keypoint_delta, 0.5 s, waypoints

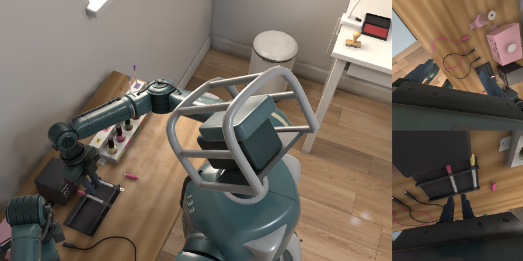R -246 1149 699, 28 95 -12, 43 -1 90, 18. L -281 990 415, 1 100 0, -42 0 91, 110. Base. Camera 1234, 4 78 62, 100 -5 0

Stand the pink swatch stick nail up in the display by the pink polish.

R494566499508496494508497494 L500500500
